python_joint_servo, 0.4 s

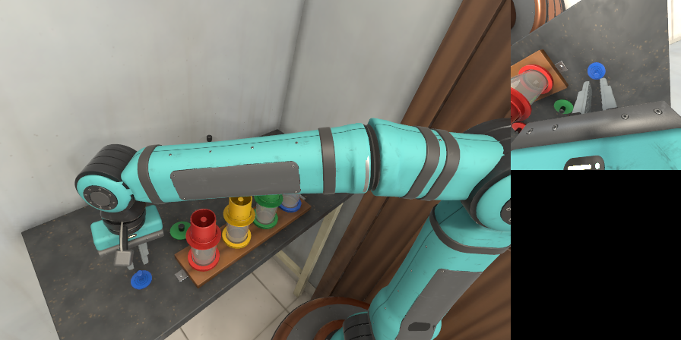R joints -54 0 106 0 74 54, 405 481 79, 0 0 -100, 0 100 0, 17. Camera 32 492 613, 62 -46 -63, -51 -85 12
arm.servo_j([-0.949, 0.008, 1.845, 0.000, 1.287, 0.950])
arm.gripper.move(0.017)

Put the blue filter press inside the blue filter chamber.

arm.servo_j([-0.951, 0.014, 1.870, 0.001, 1.253, 0.952])
